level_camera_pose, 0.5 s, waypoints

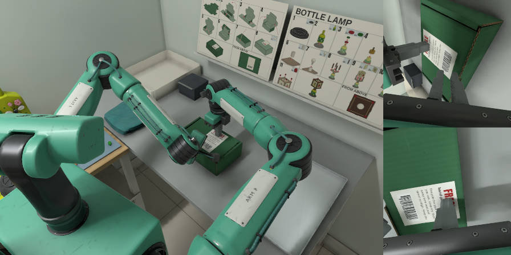R 68 750 780, 0 100 2, 71 -2 71, 0. L -8 730 698, 23 66 71, -50 71 -50, 14. Base. Camera 837, -4 67 74, 100 5 0
R517688445500600502571498571000 L498683424523566571450571450014 B500500500

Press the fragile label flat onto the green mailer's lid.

R513682441499600501571499571026 L489672402524567571450571450052
